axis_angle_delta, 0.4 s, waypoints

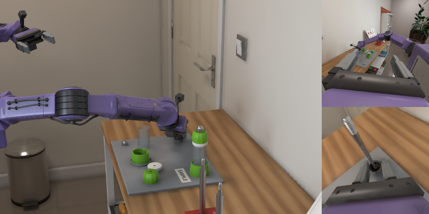R 699 -332 921, 56 47 -68, 64 -77 0, 35. L 338 58 1221, 13 -99 -7, -97 -12 -21, 94. Camera -171 -1675 1630, 48 80 -35, 86 -51 -1

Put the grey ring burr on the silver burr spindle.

right position: 0.0 0.0 -0.3; gripper: 0.0
left position: 0.0 0.0 0.0; rotation: 0.20 -0.87 -0.46 0.1
